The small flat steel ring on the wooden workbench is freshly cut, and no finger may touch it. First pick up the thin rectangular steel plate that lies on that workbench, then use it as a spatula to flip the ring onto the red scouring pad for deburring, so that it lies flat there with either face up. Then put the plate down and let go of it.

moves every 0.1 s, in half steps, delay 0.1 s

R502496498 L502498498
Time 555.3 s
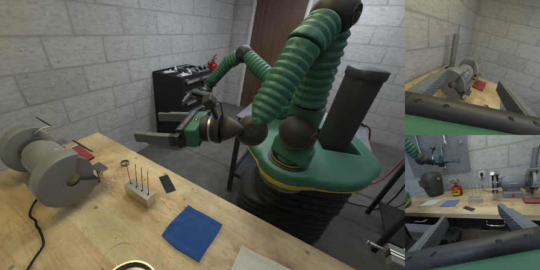C531 R493599487469515406405490530110e561533521 L468562358405515528528499596110e574493368

B500499502
B501497508
B501494516
B502490525
B502487533
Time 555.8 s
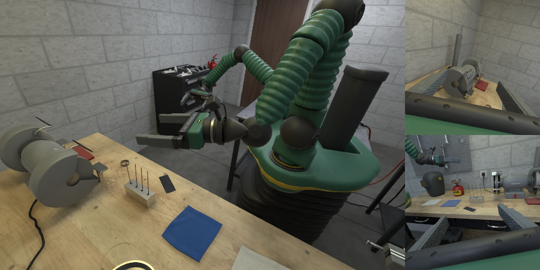C531 R491599484472515405404490526110e558533521 L470563355404515525525499597110e575493369

B503484540
B504482547
B505479554
B505477560
B506475565
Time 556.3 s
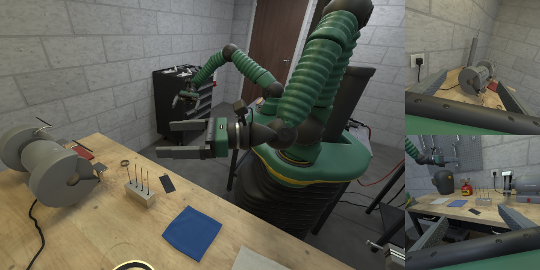C531 R481599473489515402401490509110e542533521 L483563342401515508508499600110e583493373

B507473570
R502498502 L502496502 B507471574
B507470578
B507469580
B508469582
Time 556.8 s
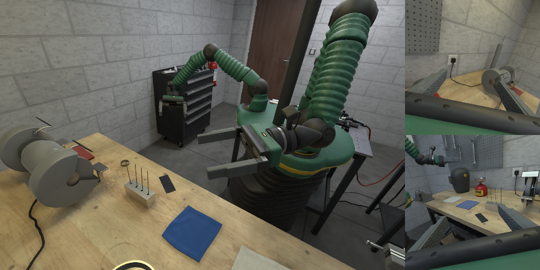C531 R469599452517515403402490482110e516533516 L507562327403515480480499598110e595493384

B508468583
B508468582
B508469581
B508469580
B507470578
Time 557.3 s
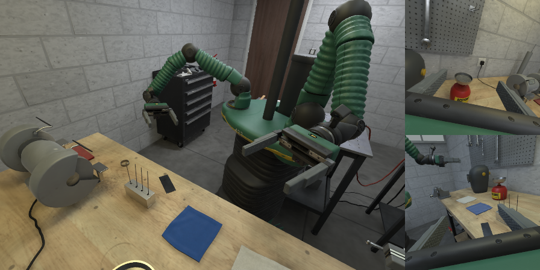C531 R464599426546515412413490452110e488533500 L538562318414515451451499587110e604493399

B506472574
B506473570
B506475565
B506477559
B505479553
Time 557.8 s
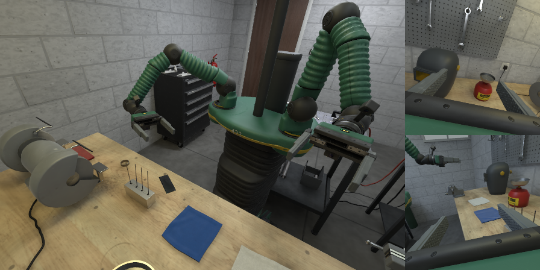C531 R466599403568514428428490431110e469533480 L566562319430515430430499571110e608493415

B504482547
B503485540
B502488532
B502490524
B501494516
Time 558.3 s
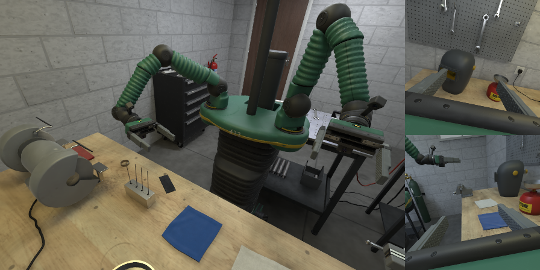C531 R469599390578515439440490421110e461533466 L581562322441515420419499559110e609493425

B500497508
hold
hold
hold
hold
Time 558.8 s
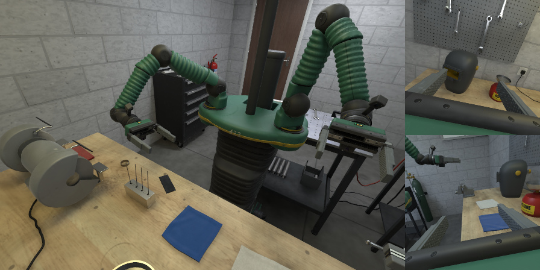C531 R470599388579515441442490420110e459533463 L584562323443515419418499557110e609493427

hold
R509506489508504505460
R516514475515510511460
R519516470521512516460
R517516471523512516466
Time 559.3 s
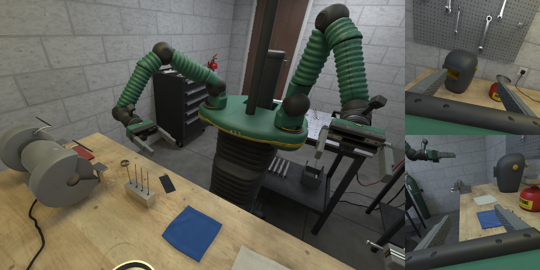C531 R472601385576522438438493422089e461530462 L584562323443515419418499557110e609493427

R515516473525514516500
R514518477524516518500
R512520483526516521500
R507524489526516521500
R505532494526516521500
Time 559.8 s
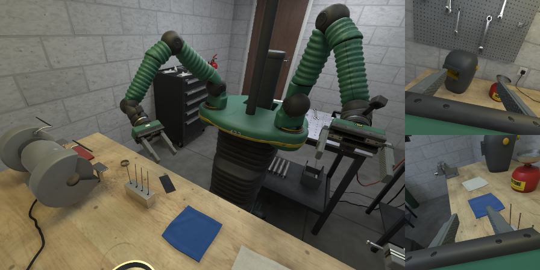C531 R475607378562547437429499429062e472520459 L584562323443515419418499557110e609493427

R502540500526518521500
R501546506526516521500
R499552510526516521500
R497558514524514518500
R496560518522514518500
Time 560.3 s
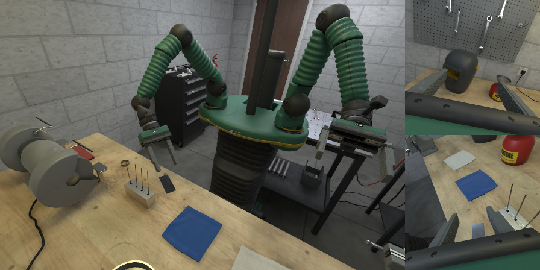C531 R475619379543570443420501440062e481513456 L584562323443515419418499557110e609493427

R496558522521514516500
R496550520519512514500
R499530514511506509500
R499510506506502505500
hold
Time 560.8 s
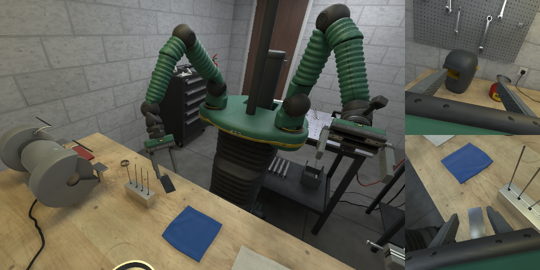C531 R474632383530582451415500448062e484513452 L584563323443515419418499557110e609493427

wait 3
R502496502
hold
R504496502
R502496502
hold
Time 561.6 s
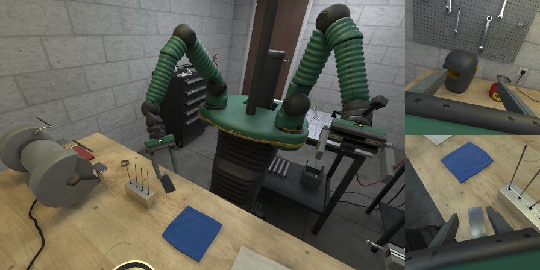C531 R475632383530582451415500448062e485513452 L584563323443515419418499557110e609493427

hold
R493516513500504500500
R486536525500506500500
R483550527500506500500
R486550519498506500500
R493542509
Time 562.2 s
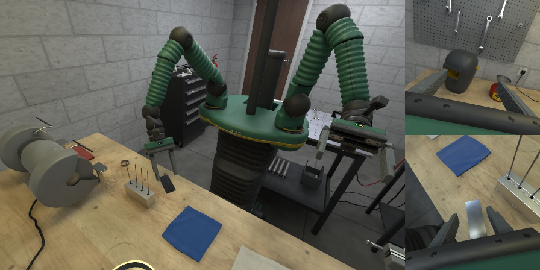C531 R472638386528582450413500451062e480516452 L584563323443515419418499557110e609493427

R497528506
R502514502
hold
hold
hold
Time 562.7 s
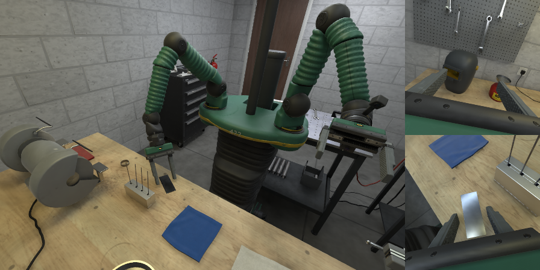C531 R471644387528581449412500452061e476520452 L584562323443515419418499557110e609493427

R502502502502500502460
R502500500502500502460
R502500500500500500460
R500500500500500500460
R500500498500500500490
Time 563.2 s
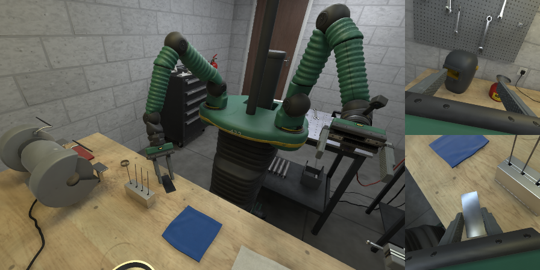C531 R471644387528582449412500452039e476520452 L584562323443515419418499557110e609493427

R500500500500500500490
R500500500500500500490
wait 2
R502490502
R502480504500502500500
R501472506500508500500
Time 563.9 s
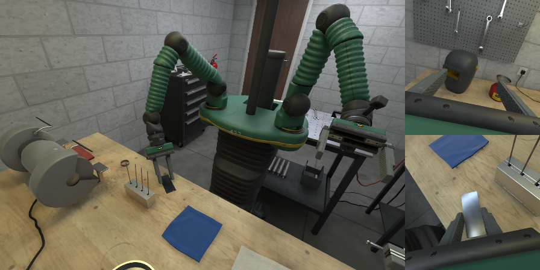C531 R471644387527582450412500452039e476520452 L584563323443515419418499557110e609493427

R503472512500516500500
R498472518500526500500
R494474522500534500500
R490478525500538500500
R485482529500538500500
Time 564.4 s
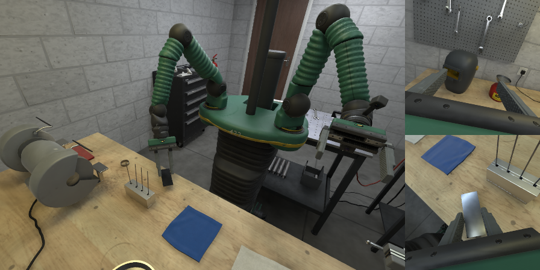C531 R470637391516582445404500472039e480513457 L584562323443515419418499557110e609493427

R479488530500538500500
R473490530500538500500
R467492527500538500500
R465494525500538500500
R462496522500538500500
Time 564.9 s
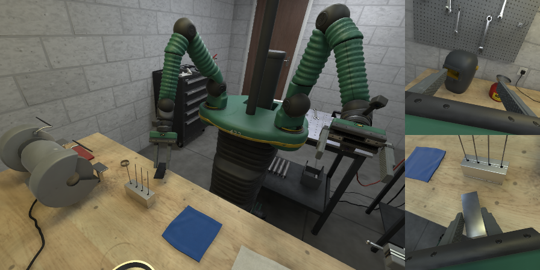C531 R463635398497582443400500506039e484508462 L584562323443515419418499557110e609493427

R460496520500538500500
R458496516500538500500
R458498514500538500500
R457498512500540500500
R457498510500540502500
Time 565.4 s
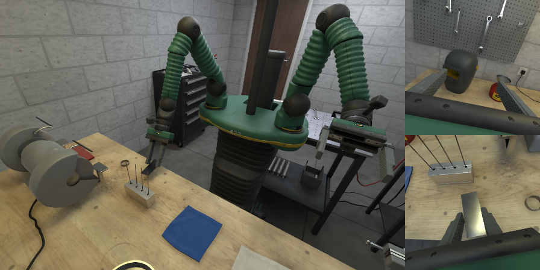C531 R453636402478582447408501539039e488507459 L584562323443515419418499557110e609493427

R457498508502538502500e532506457
R457500506502538500500e535508453
R458500502500540500500e535512451
R460500502500540502500e537516449
R462500500500540502500e546520442
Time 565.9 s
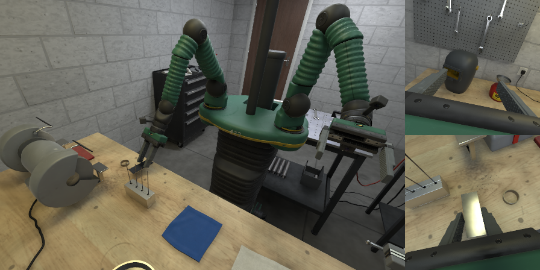C531 R441636403462583458427501569039e495508450 L584563323443515419418499557110e609493427

R464502499502538500500e550526438
R467500493502538500500e552532439
R469500491500540502500e550534442
R471502491500540502500e543536446
R475504492500538502500
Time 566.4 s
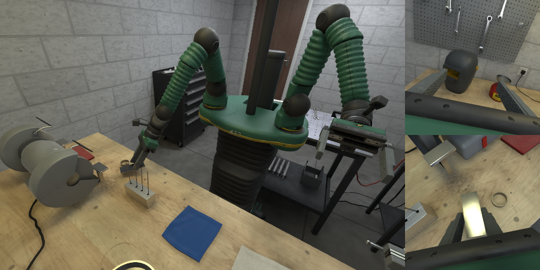C531 R433637402450583475455501590039e506515436 L584563323443515419418499557110e609493427

R479506492500538502500
R486510495500536502500
R492506497500524502500
hold
R500496504
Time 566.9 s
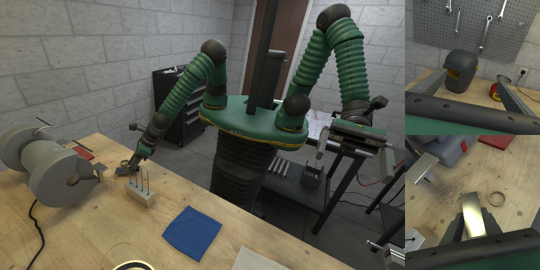C531 R429640400444582489482500598039e513523427 L584563322443515419418499557110e609493427

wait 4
R500498502
hold
hold
hold
R505494515502506500500
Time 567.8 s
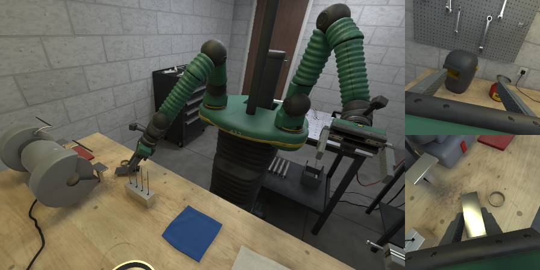C531 R429640400444582489482500598039e513523426 L584563323443515419418499557110e609493427

R508494525502510500500
R508508523500508500500
R502524522
R497520534
R493506552
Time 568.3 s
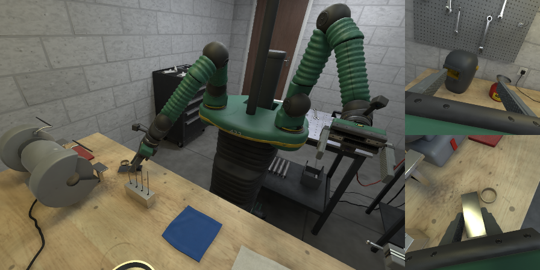C531 R430643405444583493487500599039e514525425 L584563323443515419418499557110e609493427

R492498562e498498504
R494498564e500502500
R496498562e502504498
R492496562e500506496
R492496562e501510492
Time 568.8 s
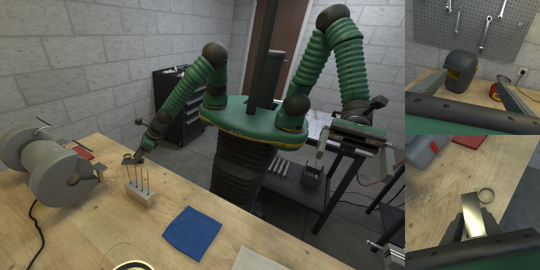C531 R428643421444583492486500599039e514525425 L584563323443515419418499557110e609493427

R492498562e499512490
R495498552
R496498540
R497496528
R498496520
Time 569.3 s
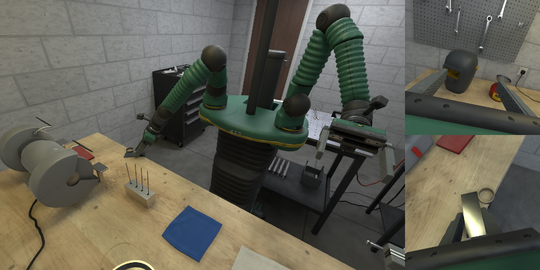C531 R426643432444583492486500599039e513527424 L584563323443515419418499557110e609493427

R499496514
R499498510
R499498506
hold
hold
R500478496
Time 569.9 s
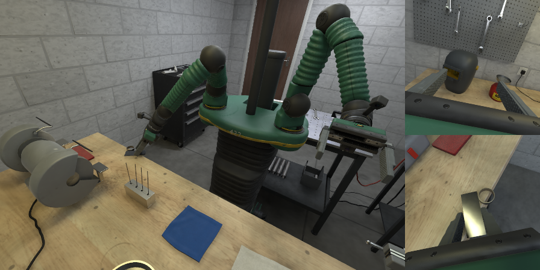C531 R426643435444583493487500599039e512527424 L584563323443515419418499557110e609493427

R502460496500498500500
R505464515500484500500
R507480537500468500500
R507492549500460502500
R507498555498460502500
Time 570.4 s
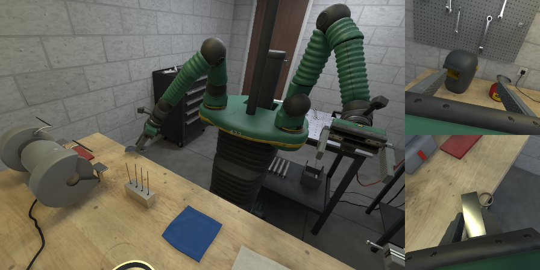C531 R427637437445583487476499597039e512522428 L584563323443515419418499557110e609493427

R507500557498460500500
R506500559500460500500
R506504559500460500500
R503506557498460500500
R501512550498460500500e405542527
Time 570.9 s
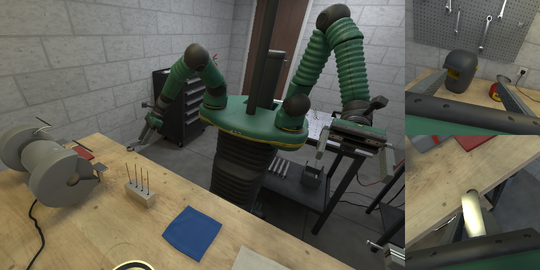C531 R429638451453582468443499582039e495528429 L584563323443515419418499558110e609493427

R498518544500460500500
R491524531500460500500
R486526519498462500500
R491520509498476500500
R498512504
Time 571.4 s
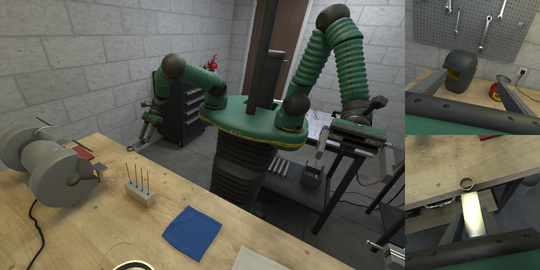C531 R427644460468582453417500556039e473539437 L584562323443515419418499558110e609493427

R502506500
hold
hold
hold
hold
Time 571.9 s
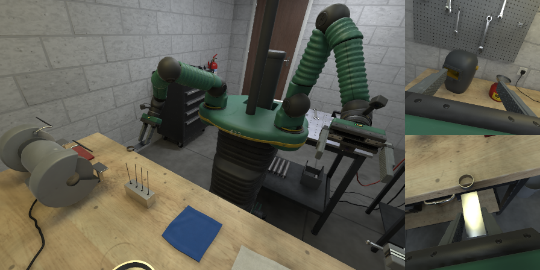C531 R426646460470582451415500553039e471541438 L584562323443515419418499557110e609493427

hold
hold
R504494500
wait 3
R493498491
R486498483502498500500e511504485
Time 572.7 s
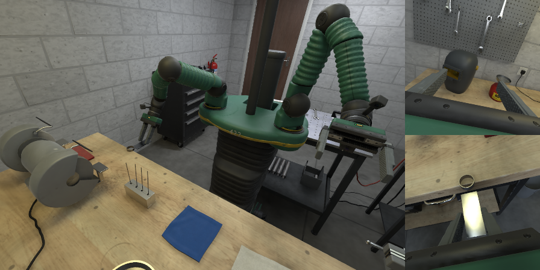C531 R427646460469582451415500553039e471541438 L584562323443515419418499557110e609493427

R486498481
R491496485
R497492492
R500490498
R502490502
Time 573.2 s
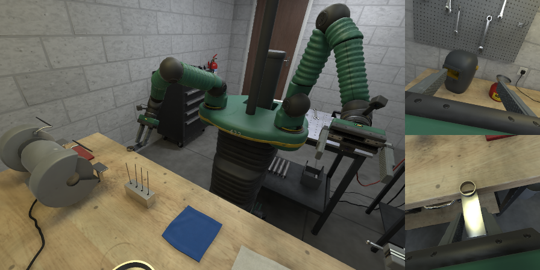C531 R424646456470582452415500553039e474541435 L584563323443515419418499557110e609493427

R502490502
hold
hold
R505498507
R507496511
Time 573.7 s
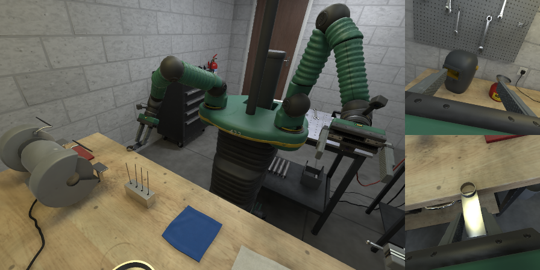C531 R424644456470582452415500553039e474540435 L584562323443515419418499557110e609493427

R509496513
R509496513
R507498509
hold
hold
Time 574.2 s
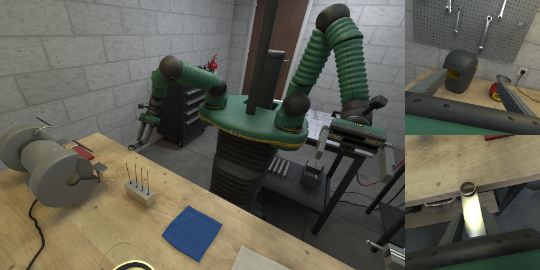C531 R425644459470582452415500553039e473540437 L584562323443515419418499557110e609493427

hold
R504496504
R507496509
R505500509
R502504502
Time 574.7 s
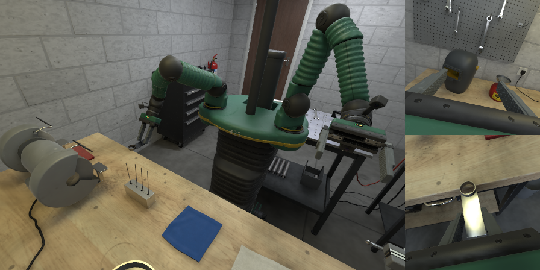C531 R426645459470582452415500553039e472540437 L584562323443515419418499557110e609493427

R497504494
R493500487
R491496485e509504489
R491494485
hold
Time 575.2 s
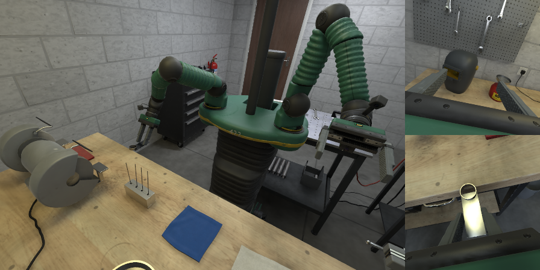C531 R424646457470582452415500553039e473541436 L584562323443515419418499557110e609493427

R498494498
R502492502498500502500
R502490502496500502500
R505492507
R509494511498500502500
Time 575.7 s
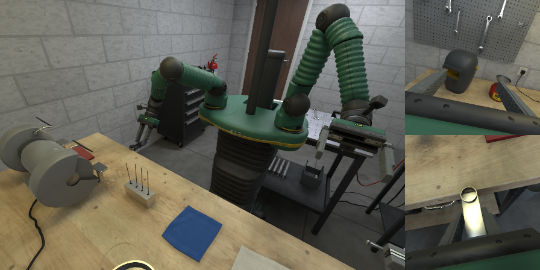C531 R424645456469582451415500553039e473541436 L584562323443515419418499557110e609493427

R511496515
R511500515
R507506511
R504510504
R498508496
